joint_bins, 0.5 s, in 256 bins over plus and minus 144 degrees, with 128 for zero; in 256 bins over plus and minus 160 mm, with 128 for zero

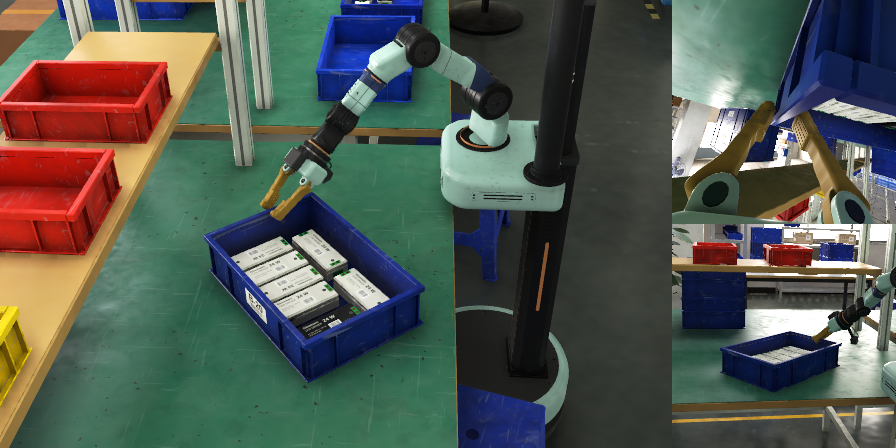R joints -27 41 95 117 11 55, 483 260 93, 59 49 -65, -64 77 0, 24. Torso joints 616. Camera 191 1581 1038, 10 -80 -59, -99 -10 -3

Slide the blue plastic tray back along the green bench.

125 126 124 95 129 161 61 128
